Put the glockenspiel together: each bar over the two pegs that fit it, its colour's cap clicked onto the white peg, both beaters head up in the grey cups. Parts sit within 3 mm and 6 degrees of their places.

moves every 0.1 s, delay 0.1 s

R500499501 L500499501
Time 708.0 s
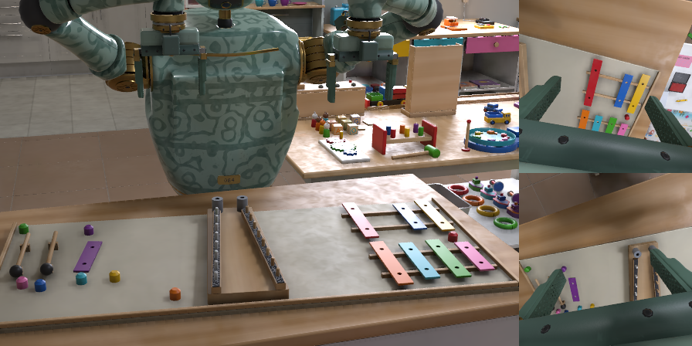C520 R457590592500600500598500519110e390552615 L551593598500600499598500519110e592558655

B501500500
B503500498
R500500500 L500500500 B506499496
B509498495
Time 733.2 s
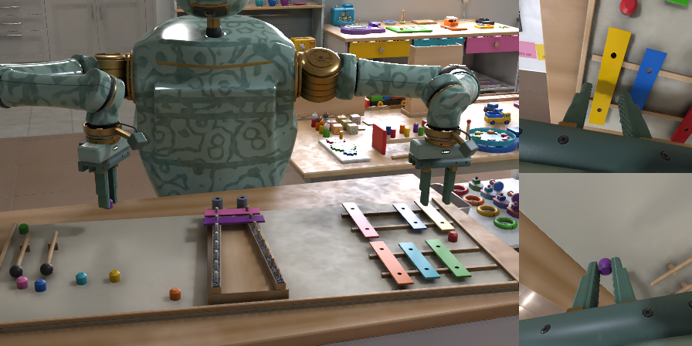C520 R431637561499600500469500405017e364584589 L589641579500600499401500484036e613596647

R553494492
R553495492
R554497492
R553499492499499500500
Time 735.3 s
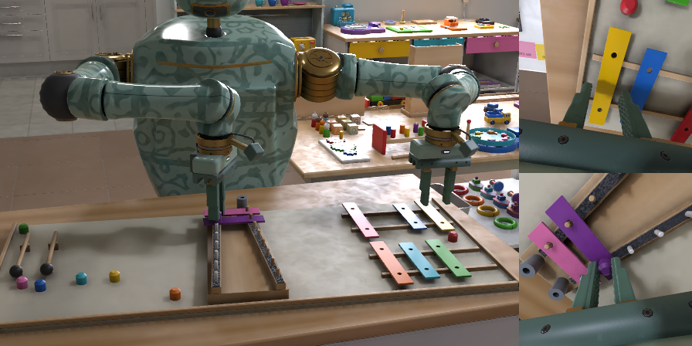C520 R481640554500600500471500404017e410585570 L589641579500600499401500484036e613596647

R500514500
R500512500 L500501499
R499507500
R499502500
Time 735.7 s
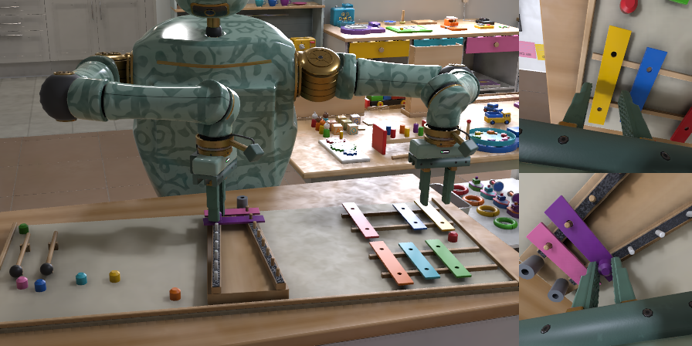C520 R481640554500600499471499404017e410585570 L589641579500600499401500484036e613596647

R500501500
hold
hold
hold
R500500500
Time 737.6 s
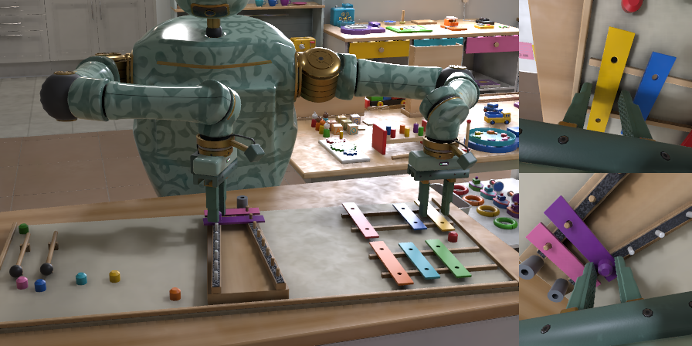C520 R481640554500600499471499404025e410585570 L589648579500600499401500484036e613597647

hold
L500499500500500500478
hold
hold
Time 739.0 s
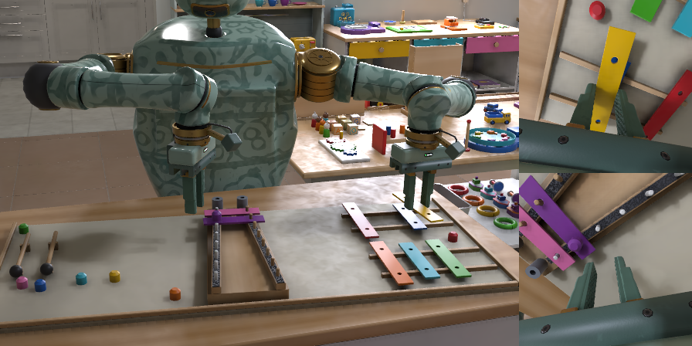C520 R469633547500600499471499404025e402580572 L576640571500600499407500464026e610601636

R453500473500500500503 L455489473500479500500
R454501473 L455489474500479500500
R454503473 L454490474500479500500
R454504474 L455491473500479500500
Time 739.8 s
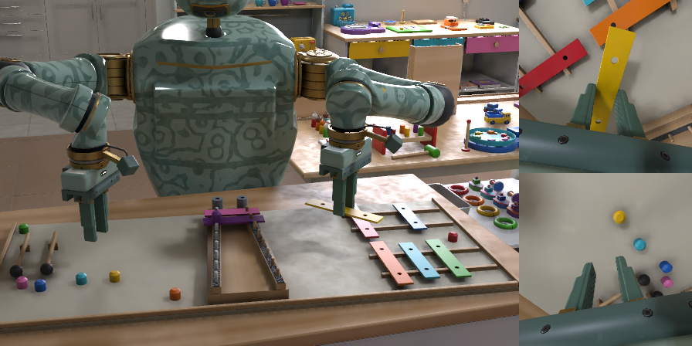C520 R429636522501600500471500404028e382581578 L537632547501600500446500416026e588596599

R455509473 L455497473499478500500
R458509474 L454500473500479500500
R462509477 L454502473499479501500
R472507484 L455503473499479501500
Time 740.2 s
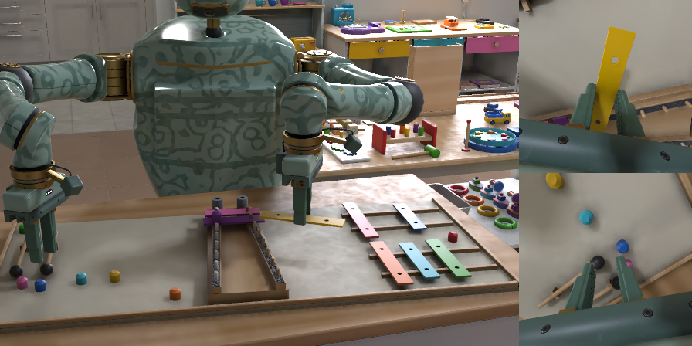C520 R409640510500600500471501404028e381583578 L517631535501600501475501403026e570591586

R483504490 L456504473499479500500
R493501495 L458505475499480500500
L463506478498482501500
R501499501 L476509486498488501500
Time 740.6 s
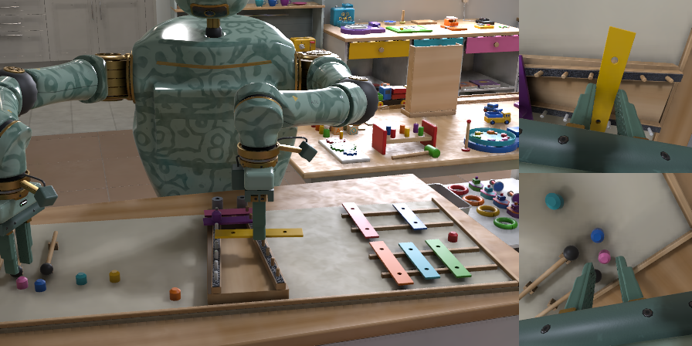C520 R403642506500600500471500404028e383585577 L499633523501600501505501400026e546589579

L489511494499495500500
L497508498
hold
hold
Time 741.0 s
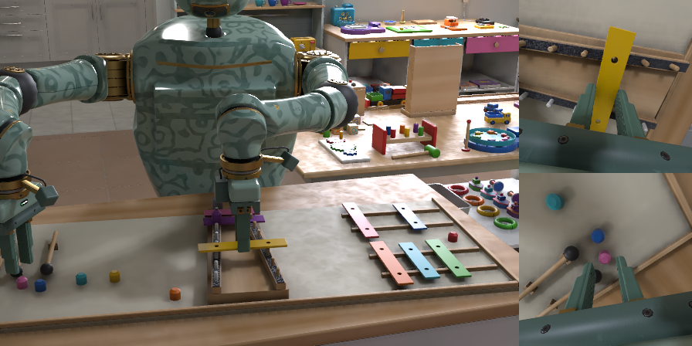C520 R403642506500600500471500404028e383585577 L494636520501600500513500401026e537590578

hold
hold
hold
L501499501
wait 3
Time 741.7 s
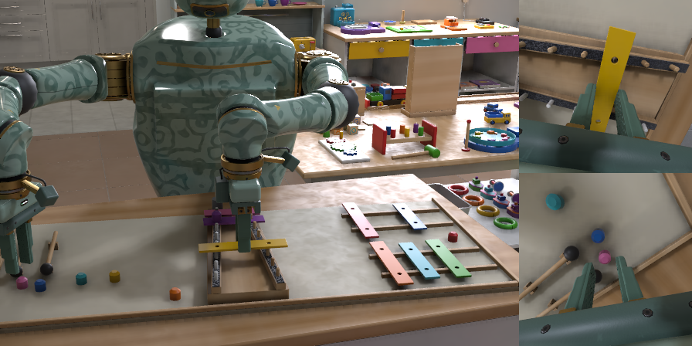C520 R403642506500600500471500404028e383585577 L494636520501600500513500401026e537590578

L500500499499499500500
L499500498
L499502499
L499504501
L500506501
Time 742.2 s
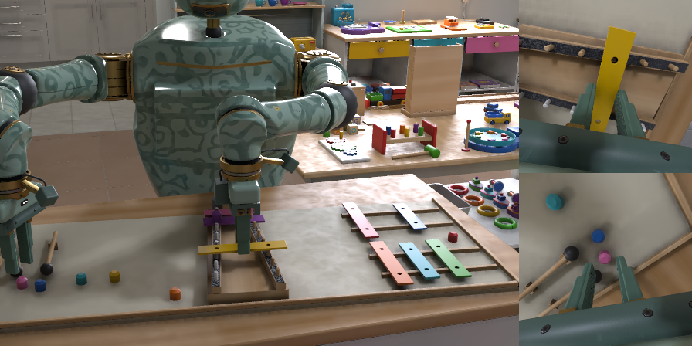C520 R403642506500600500471500404028e383585577 L494637519501600499514499401026e536590578

L500506501
L500506501
L501505500
hold
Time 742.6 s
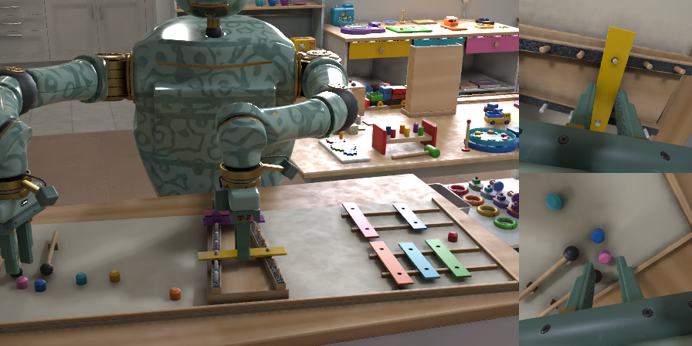C520 R403642506500600500471500404028e383585577 L494640519501600499514499401026e537592578

L500500501
hold
hold
R500503501 L500499501500500500510
R500507501 L500499501500500500507
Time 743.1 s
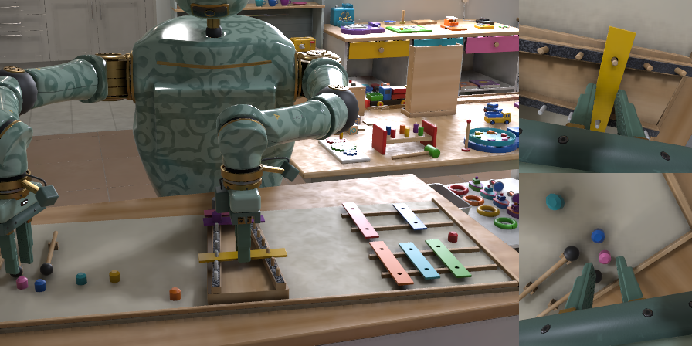C520 R403642506500600500471500404028e383585577 L494641519500600499514499401026e537593578

R499512502
R499515501
R500514501
R501509501
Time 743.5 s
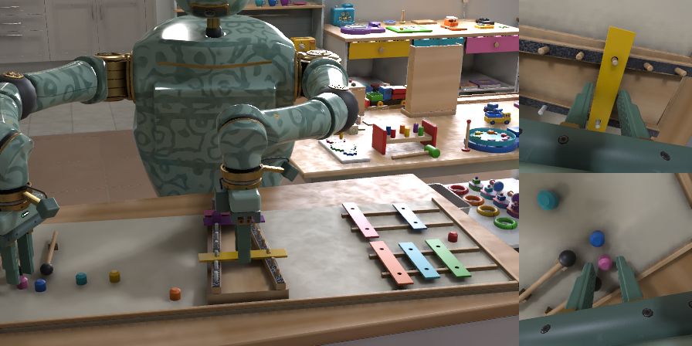C520 R403648507500600500471500404028e383587577 L494641519500600499514499401033e537593578

R500503501
hold
hold
R500500500500500500472
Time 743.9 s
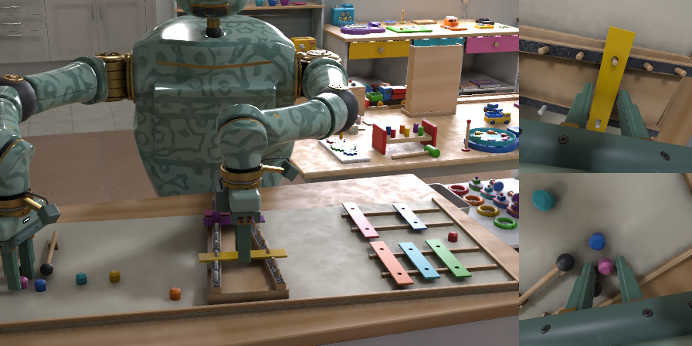C520 R403649507500600500471500404028e382589577 L494641519500600499514499401033e537593578

hold
hold
hold
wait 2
R500493501 L500493500
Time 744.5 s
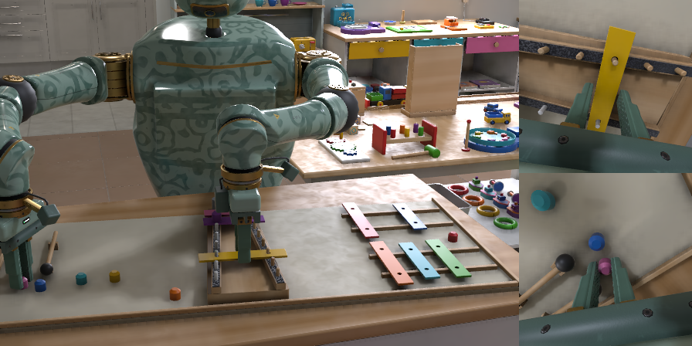C520 R403650507500600500471500404017e383589576 L494641519500600499514499401033e537593578

R501485502 L502485501500501500500
R508477507 L513479502500507500500
R517473513 L526478504501513501500
R529477521 L540484506501519501500
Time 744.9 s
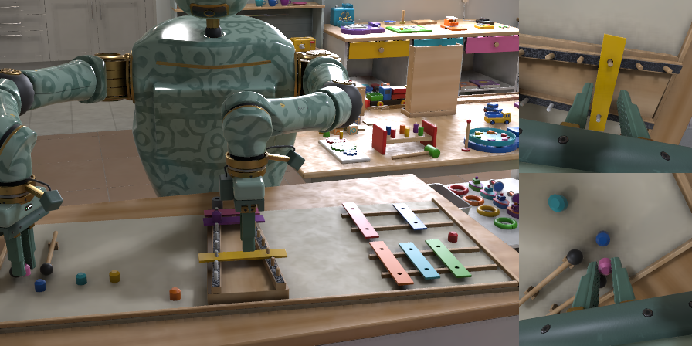C520 R405643508500600500471500404017e382586577 L497634520500600499507499400033e539590578

R538485528 L550491507501524500503
R542490531 L554496507501526500500
R543491532e499497501 L555499507500527500500
R543491532e502500499 L555502507500527500500
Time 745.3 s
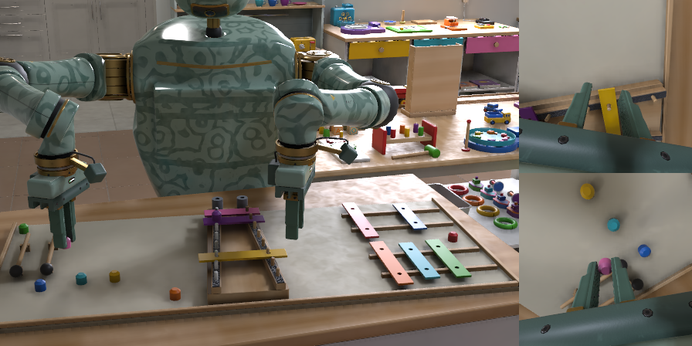C520 R421636520500600499471499404017e379581579 L519631523500600500471500404036e556591581

R543492532 L555503507500526500500
R544494531 L554505507500526500500
R544494531 L555506507500526500500
R543495532 L554508508500526500500
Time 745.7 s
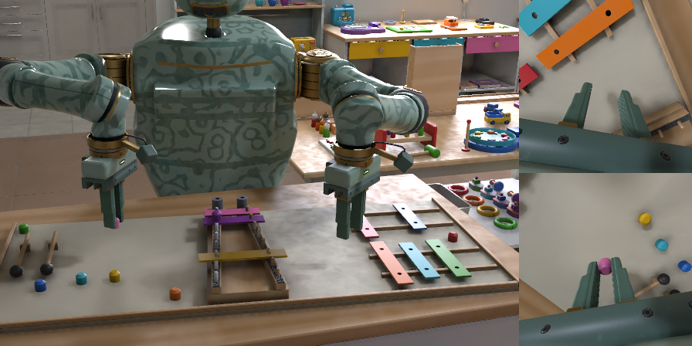C520 R440633534500600499471499404017e381580578 L543633526500600499436499423036e573596587

R542496531 L553509508500526499500
R543497531 L553509507500526499500
R543498531 L553510507500526500500
R543499531 L550511507500525500500
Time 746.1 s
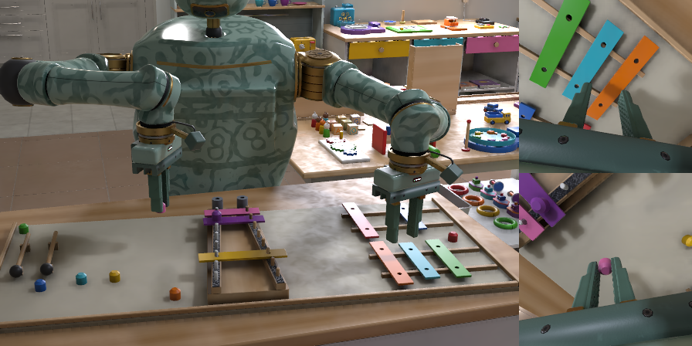C520 R458632547500600500471500404017e389579575 L566636529500600499412500453036e584602595

R542501531 L545511506500523500500
R540503529 L533508505500517500500
R535505525500499500500 L520504503500510500500
R522508516 L509501502
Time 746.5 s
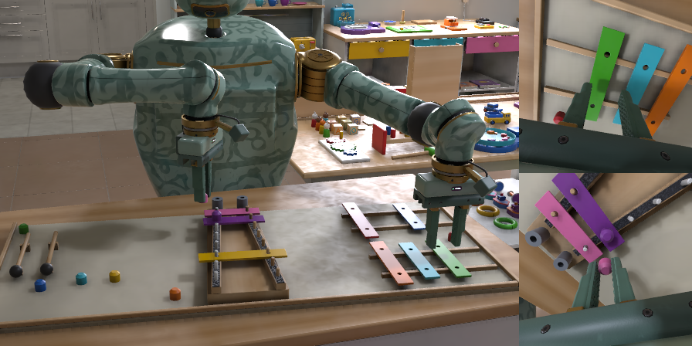C520 R476633560500600500471500404017e403580572 L583641531500600499402500481036e589606601

R510510508 L502500501499501500500
R503507503
L499499500
hold
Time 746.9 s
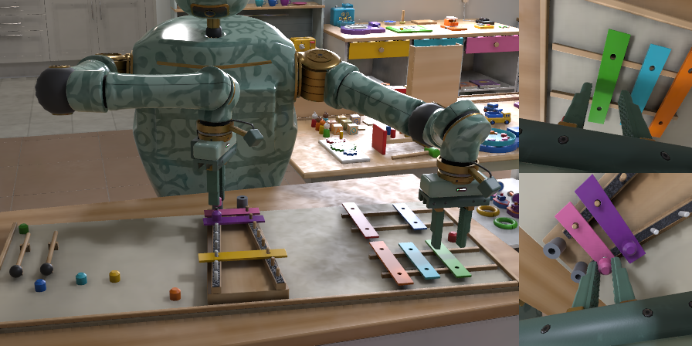C520 R481636563500600500472500404017e408582571 L585641531500600499401499483036e589607601

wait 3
L499499500
hold
hold
L499499501
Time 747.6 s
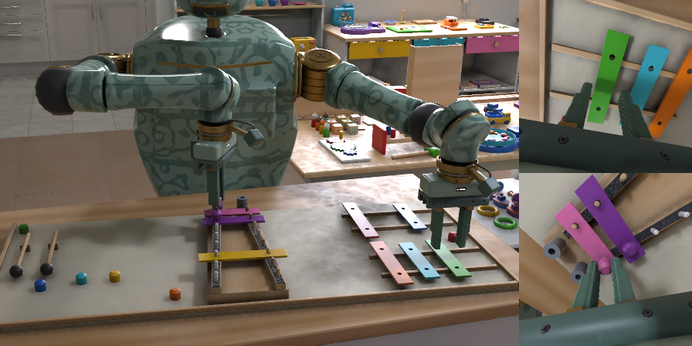C520 R481636563500600500472500404017e408582571 L584641531500600499401499483036e589607601

hold
hold
R500501501500501500500
R500502501
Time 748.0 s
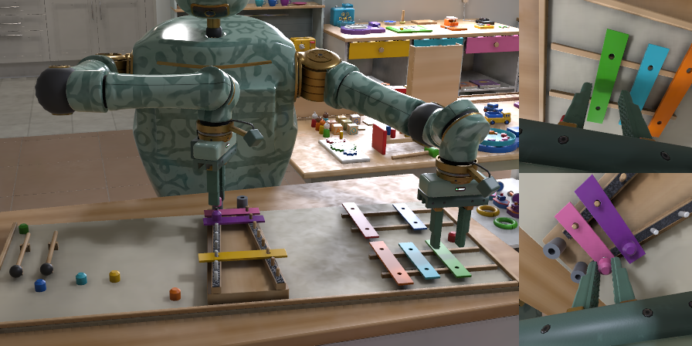C520 R481636563500600500471500404017e408582571 L584641531500600499401499483036e589607601

R500504501
R500505501
R500507501
R499510501
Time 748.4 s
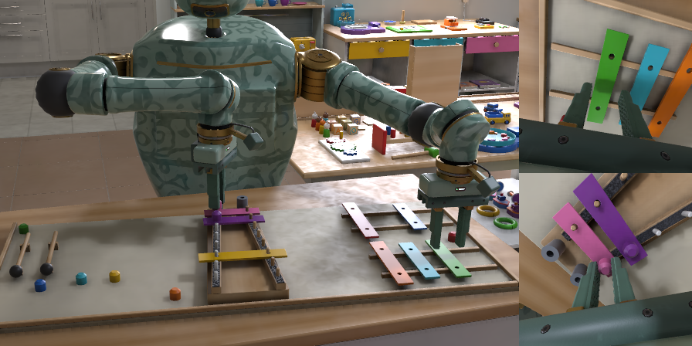C520 R481638563500600500471500404017e408583571 L584641531500600499401499483036e589607601

R500515501
R500512500
R500513501
R500512501
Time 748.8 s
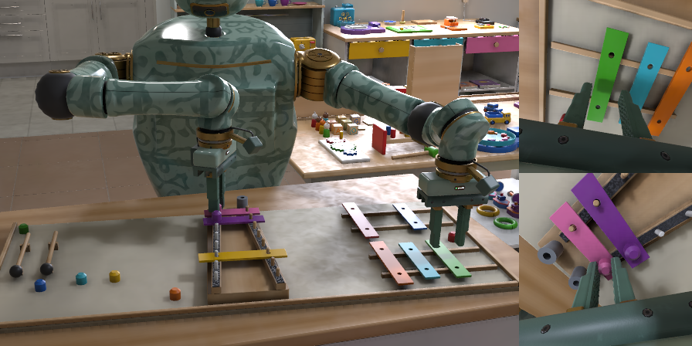C520 R481640564500600499471499404017e408585570 L584640532500600498401499483036e589607601

R500507501
R500501501
R500500501
hold
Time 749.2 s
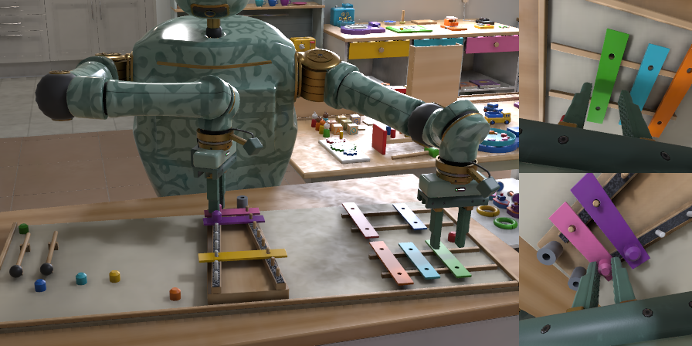C520 R481640564500600500471500404017e408585570 L584641531500600499401499483036e589607601

hold
hold
R500500501500500500510 L501506500500501499500
R500500501500500500508 L502512500
L501514500
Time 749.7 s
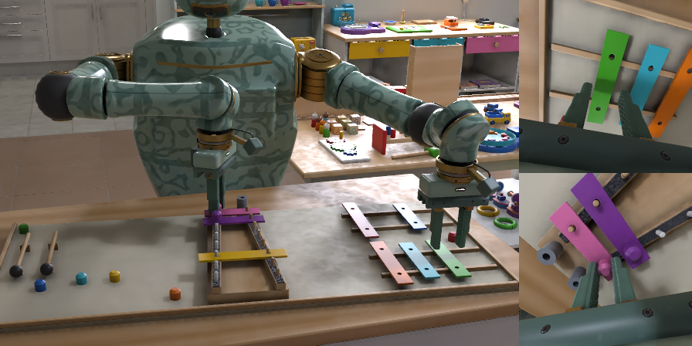C520 R481641564500600500471500404027e408585570 L584642531500600499401500484036e589608601

L500512500
L500507501
hold
hold
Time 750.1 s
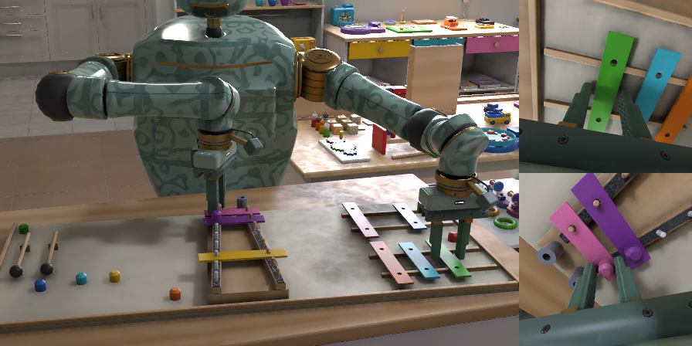C520 R481641564500600500471500404025e408585570 L585647531501600499401500484036e589610602

L500499500500500500478
hold
hold
hold
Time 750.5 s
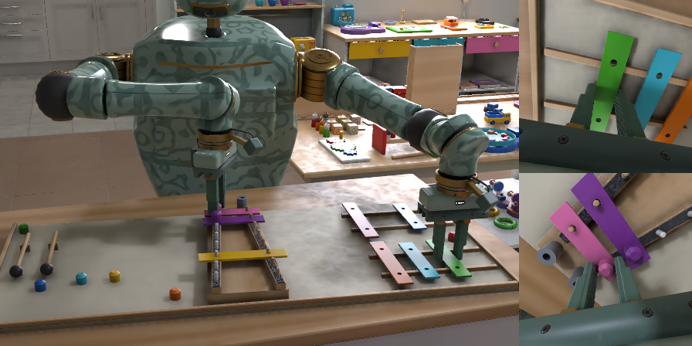C520 R481641564500600500471500404025e408585570 L585647531500600499401500484026e589610602

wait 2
R500493500 L499492501
R497486500 L496485501500499500500
R484483500500499500500 L482482500500491500500
R468484500500497500500e471494505 L465483499500483500500
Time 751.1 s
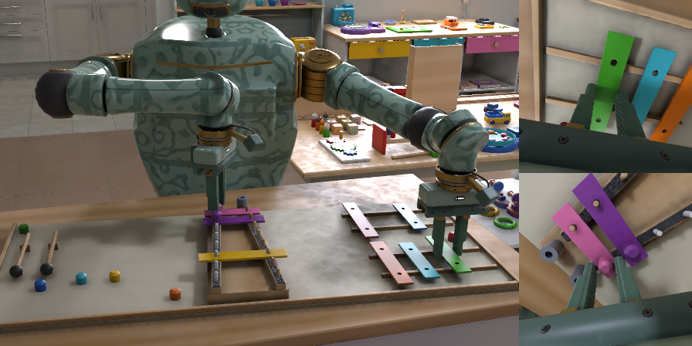C520 R481638563500600500471500404025e408583571 L584644531501600499401500483026e589609601

R455490500500496500500 L453484499501478500500
R448496499500496500503 L448484499501476500500
R444499499500496501500 L446484500500474500500
R444500500500496501500 L446485500500474500500
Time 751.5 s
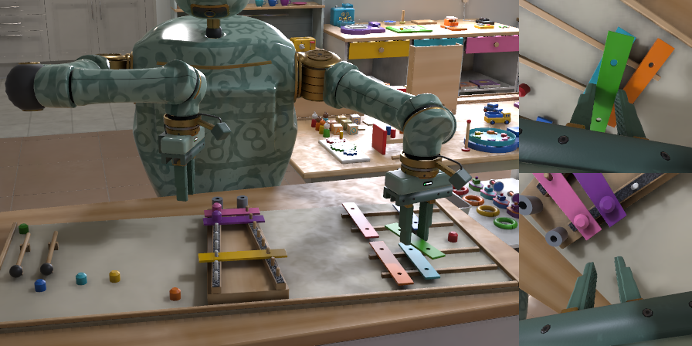C520 R463633563501600500476500403028e391581574 L566637530501600499411500455026e586603597

R444501500500495500500 L446487500500474500500
R444503499501495500500 L446488499500474500500
R444504498501496501500 L445490499500474500500
R445505499500496501500 L445492499500473500500
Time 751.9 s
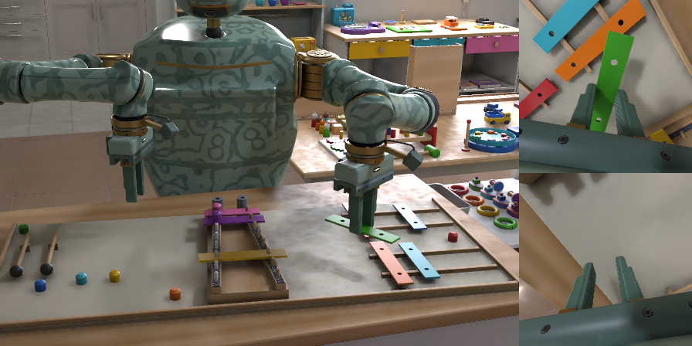C520 R439634562501600500482500402028e369581585 L542632530501600500435500424026e578596590

R446506499500495501500 L446496500500473500500e469491485
R446507498500496501500 L446499500499474501500
R446508498500496500500 L445502500499474501500
R446508499500496500500 L446503500500474500500
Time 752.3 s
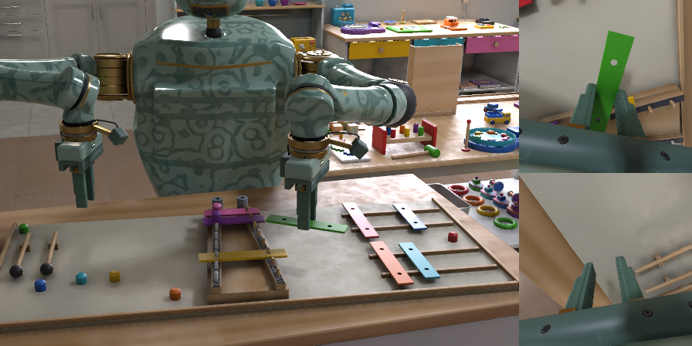C520 R415637561500600500489500401028e353583600 L519630529501600500470500405026e564591583

R448509499499496501500 L448504500499475500500
R454509499499496501500 L454506500499478500500
R466506499500497501500 L470509500499485500500
R479503499 L486510500499493500500
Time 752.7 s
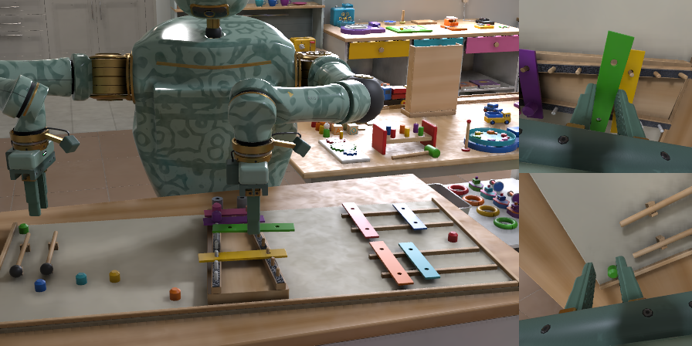C520 R392641560501600499495499400028e344587615 L496633529501600500506500400026e547588579

R491501500 L496507500
hold
L500499501500500501500
L501499501
